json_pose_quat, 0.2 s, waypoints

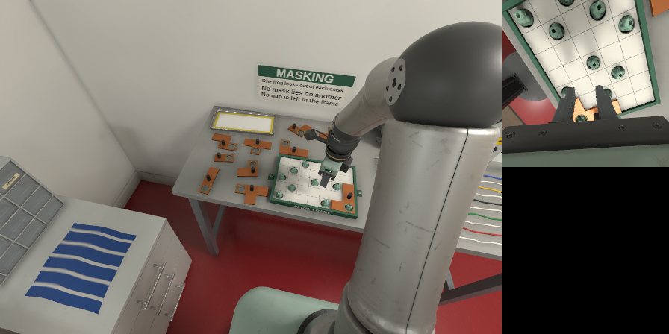R 482 31 83, 0 0 -100, 95 -32 0, 30. Camera 6 166 703, 60 13 -79, 22 -98 0
{"arm": {"position": [0.482, 0.031, 0.083], "rotation": [0.001, 0.811, 0.585, 0.000], "gripper": 0.030}}

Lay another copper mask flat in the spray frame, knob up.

{"arm": {"position": [0.490, 0.083, 0.080], "rotation": [0.001, 0.807, 0.590, 0.000]}}
